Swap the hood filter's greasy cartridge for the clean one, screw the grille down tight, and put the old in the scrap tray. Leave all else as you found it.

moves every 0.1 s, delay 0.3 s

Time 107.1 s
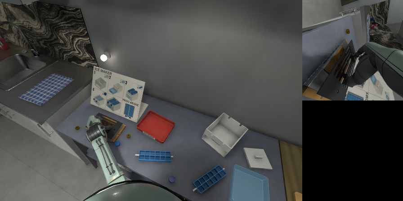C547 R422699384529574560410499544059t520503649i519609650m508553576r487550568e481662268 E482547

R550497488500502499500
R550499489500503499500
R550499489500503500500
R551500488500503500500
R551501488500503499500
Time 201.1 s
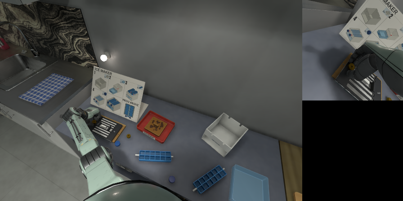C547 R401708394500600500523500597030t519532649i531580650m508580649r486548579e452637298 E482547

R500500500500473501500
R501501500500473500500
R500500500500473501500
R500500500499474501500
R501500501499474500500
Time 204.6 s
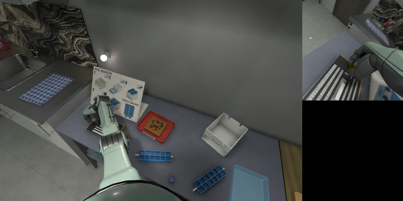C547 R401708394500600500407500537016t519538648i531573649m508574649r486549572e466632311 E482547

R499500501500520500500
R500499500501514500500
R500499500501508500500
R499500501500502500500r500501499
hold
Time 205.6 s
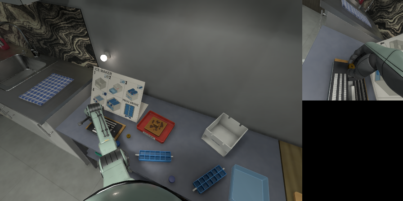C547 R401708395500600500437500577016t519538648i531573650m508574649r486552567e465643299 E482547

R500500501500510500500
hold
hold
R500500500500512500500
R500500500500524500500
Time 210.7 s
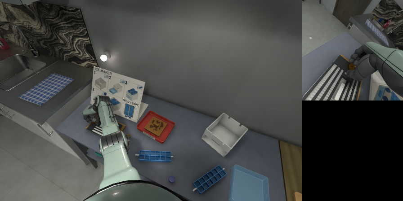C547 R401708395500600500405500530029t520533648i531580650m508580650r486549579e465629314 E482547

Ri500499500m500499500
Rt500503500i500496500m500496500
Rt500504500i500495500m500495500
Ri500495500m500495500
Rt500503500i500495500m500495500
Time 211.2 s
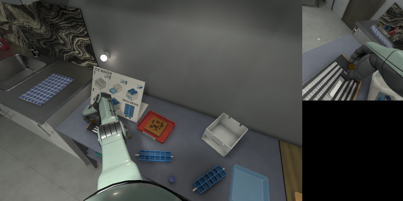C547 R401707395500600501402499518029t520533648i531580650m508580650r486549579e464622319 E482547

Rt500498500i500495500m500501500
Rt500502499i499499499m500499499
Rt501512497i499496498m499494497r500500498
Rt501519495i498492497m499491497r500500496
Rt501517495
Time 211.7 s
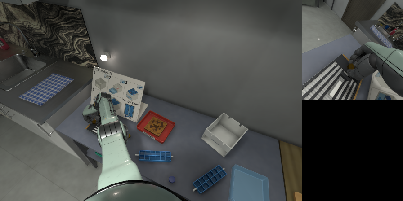C547 R401707395500600501402499518021t520535649i531574650m508575650r486549579e464622319 E482547

R500500500500501500500r500500497
R500500500500506500500i499491497r500500497
R500500500500512500500t501515496r500500497
R500500500500515500500t501516495m500492497r500501497
R500500500500516500500r500501497
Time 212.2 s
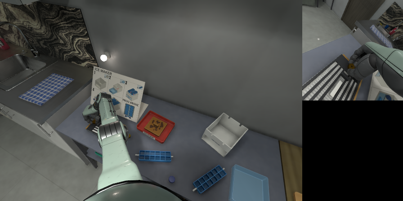C547 R401707395500600500402500520017t520537648i531573650m507574649r486549575e464623319 E482547

R500500500500519500500t503515496m500493497r500501497
R500500501500524500500t504515496r500501497
R500500501500526500500
R500499500500524500500t505516496m500492497r500501498
R500500501500519500500r500502498
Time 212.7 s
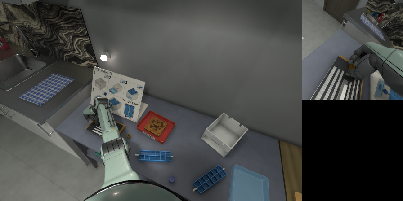C547 R401708394500600500414500550017t517538648i532572649m508574649r486550570e466636308 E482547

R500500501501513500500
Rt506519494i497491497m500491496
Rt507522493i497490497m499490496
Rt507523492i497489496m499489495
hold
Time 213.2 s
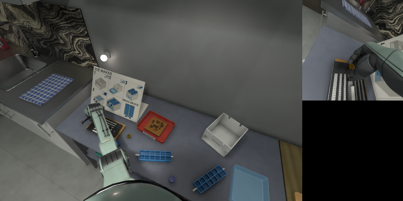C547 R401707395499600500436499576017t517537648i532572649m508574649r486552567e466643299 E482547

R500500501500506500500t508525492i497488496m500488495
R500500501499516500500t508525491
R501500501499524500500
R501500501500522499500
R501500501501515499500
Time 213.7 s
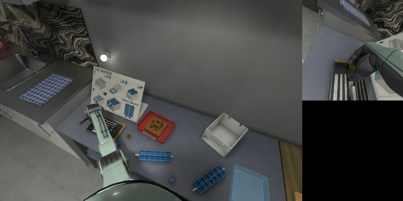C547 R401708395499600500442499581016t517538648i531572649m508573649r486552567e465643299 E482547

R501500501500508500500
hold
Rt511525491
hold
hold
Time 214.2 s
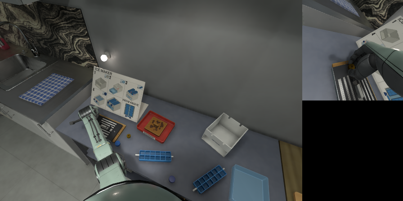C547 R401707395499600500466499594016t516538648i531572649m508574649r486552567e463644296 E482547

R501500501500509500500
R501500501500521500500
R501500501500525499500
R501500501500520499500t512526491m499487494
R502500501500513500500
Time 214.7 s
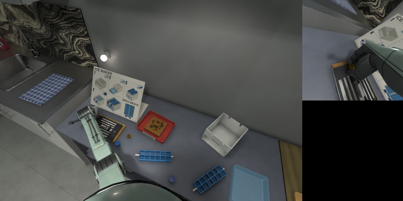C547 R401707395499600500475499597016t516538648i531572650m508574649r486552567e462644295 E482547

hold
R503500501499503499500t515526491
hold
R502500501
Rt516527490
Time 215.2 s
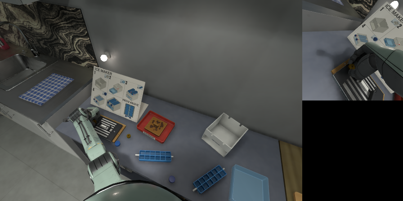C547 R401707395499600501500499600016t515537648i531571649m508574650r486552567e457642295 E482547

hold
hold
hold
R501500501500514500500
R501500501500526500500t516528490
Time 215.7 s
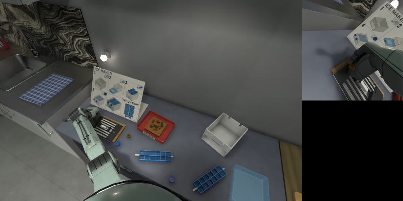C547 R401707395500600500500500600016t516537648i531571649m507574649r486552567e457641296 E482547

R501500501499525500500
R501500501499518500500
R503500500499510499500t506524491m500486493
Rt490517494i499492497m500487495
hold
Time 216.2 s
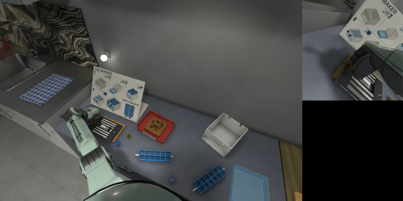C547 R400707395499600501526500596014t525539648i530569649m507574649r486552567e451636298 E482547

Rm500495499
Rt490508497i499492497m500496499r500499501
Ri499491497
Rt490509497
Rt490508497i499491498
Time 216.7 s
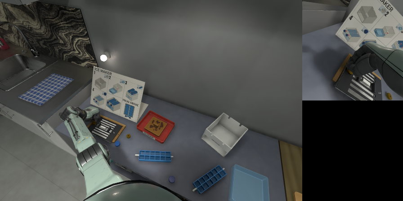C547 R401707395499600501535499594000t532554644i530567648m508563646r486552567e449633300 E482547

Rt492506498i499493498m500498500r500500501
Rt490496501i500501500m500506502r500499504
Rt488482503i501512500m500516503r500497508
Rt487476504i501517501m500520503r500499507
R503503496t486473505r500499507
R504504495499500499500t484474504r500499505
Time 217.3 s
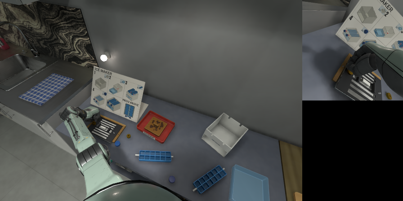C547 R401706395499600501535499594000t532553644i530567649m508563647r486551569e449633300 E482547

Rt482475502
Rt480477501
Rt478478501
Rt476480500
Rt474482500
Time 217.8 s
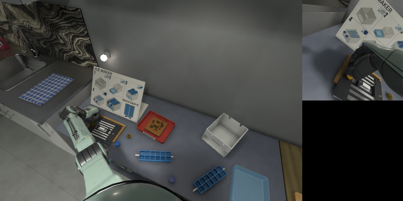C547 R400706396499600502536499593029t530536647i531584650m508583650r487548579e448632300 E482547

Rt473484499
Rt471485498
Rt470487497
Rt469488497
R507506493t469489497
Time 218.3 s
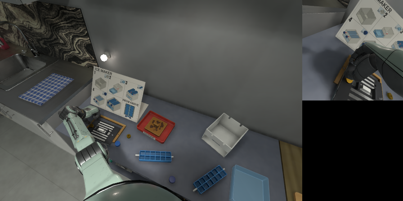C547 R400705396498600502537498593038t528527649i531584650m508583650r487548580e448632300 E482547

R504502496t469489497
R502498498t469489497
R502493498t471491496
R503491496498495498500t474494496
R504494492498489499500t486499497
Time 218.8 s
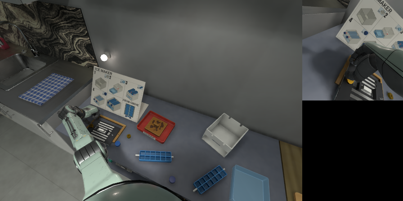C547 R398705397498600502538499593039t522525649i531584650m508583650r487548580e447630301 E482547

R500498492499484500500t517508502
R499502492499483500500t523510503
R499501492500483500500t518508502
R500501490500483500500
R501500490500483500500t503502500
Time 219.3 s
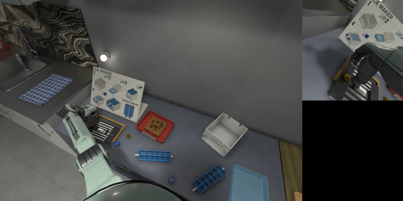C547 R398702395500600501524499597044t501520647i531584650m508583650r487548580e449635299 E482547

R501499491500483500500
R500500492499484500500
R499501492499486500500
R500501494500489501500
R501501496500493501500
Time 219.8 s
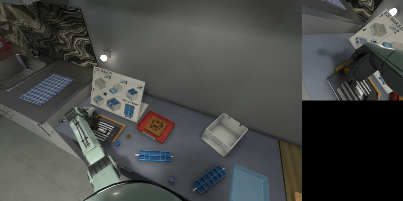C547 R398702390500600501492499600036t519528649i531584650m508583650r487548580e458644292 E482547

R500500497500496500500
R500500498500497500500
hold
R500500500
hold
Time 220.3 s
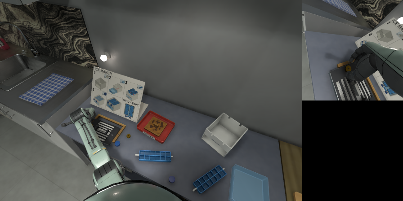C547 R398702387500600501473499596036t519528649i531584650m508583650r487548580e461647290 E482547

hold
R500506500499500500500
R499513499t500502500i500498500m500499500
R500513499t500501500
R500510500t501507498i499496499m500497499r500501499
R500505500t500501500i500498500m500499500r500501500
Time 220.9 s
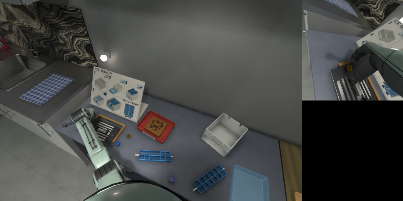C547 R398703387500600500472500596036t519528649i531584650m508583650r487548580e462647290 E482547

Ri500499500
Rt500507499i500496499m500497499r500500499
Rt500500501i500499500m500500501r500499500
Rt500503500i500496500m500497500
Rt500497501m500497501r500500501
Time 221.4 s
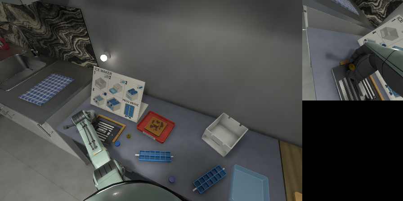C547 R398708387500600500472500596031t519531649i531580650m508581649r487549579e462647290 E482547

Ri500496500m500495500
Ri500496500m500496500
Rt500499500i500496500m500495500
Ri500496500m501500500
Rt500504499i500499500m500499499
Rt501513497i499496498m500495497r500500498
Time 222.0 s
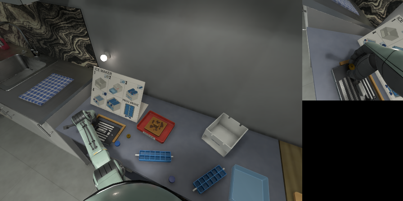C547 R398708387500600500472500596024t519532649i531574650m508576650r487548580e462647290 E482547

Rt502522494i498492497m499490496r500500496
R501500500t502518495m500492497
R502500504t501516496r500500496
R503500508t501515496r500500497
R504500509t501517495i499492497m499492497r500500497
R504500509t501520494i499491497m499491497r500501497
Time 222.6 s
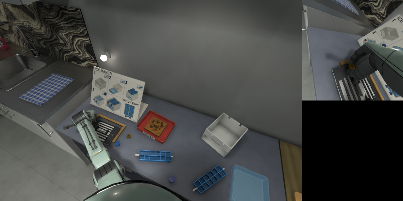C547 R398708387500600500472500596018t520537648i530573649m508574649r487549576e462647290 E482547

R505500510t501522493i499490497r500501497
R505500510t501523492i498489496m500491496r500501497
R504500509r500501497
R503500507500499500500r500501497
R502500505
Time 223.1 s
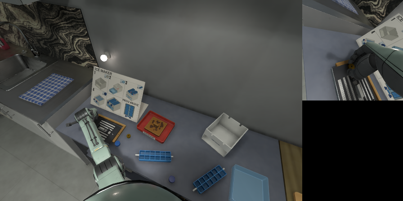C547 R400708391500600500472500596017t521537648i531572649m507573649r487550571e462645293 E482547

R502500505500502500500t499523492r500501499
R501500503500512500500
R500500501500522500500
R500500500501525499500
R500500501501524499500t503521493i498490497
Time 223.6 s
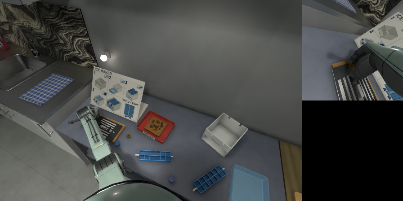C547 R401708395500600499475501597017t520537648i531572649m508573649r486551568e461644296 E482547

R501499501500516500500t506520494i498491497
R502499501500507500500t508522493m499488495
Rt510522493
Rt510523493
Rt510521494m500489496
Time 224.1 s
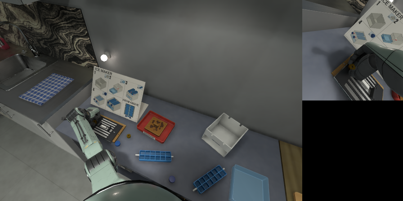C547 R401708394499600500512500599016t513537647i531570649m508574649r486551568e455639297 E482547

Rt504509498i499497499m500495498
Rt499500500i500501500m500501500
Rt500499500
R502499500i500501500m500501500
Rt501500500m500501500
Rt500500499i500501500m500503500
Rt501496500i500507500m500506500r500499502
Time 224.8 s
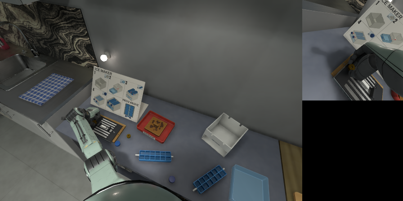C547 R401708395500600500513500599019t513535648i531572649m508575649r486551568e454639297 E482547

Rt504493500i499511500m500507500r500498506
Rt505494500r500497508
Rt504497501r500498508
Rr500499506
Rt501501501
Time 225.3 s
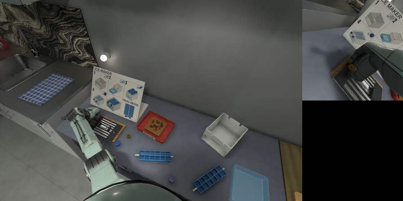C547 R401707395500600500513500599030t515531648i531579649m508581649r487550570e454639297 E482547

Rt501501500
hold
Rr500500501
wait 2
R500494500
R500485500
R507479497
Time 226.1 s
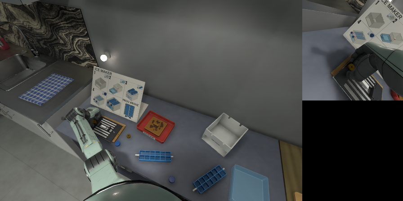C547 R401707394500600500513500599036t519529649i530584649m508583649r487548580e454639297 E482547

R517479494
R529485489
R540491485499501500500
R547497482
R549499481499501499500
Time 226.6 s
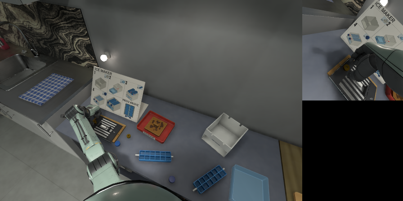C547 R405700393500600500513500599036t519529649i530584649m508583649r487548580e458643294 E482547

R550501481500502499500
R549503481
R549505480
R549506481499501500500
R547508482
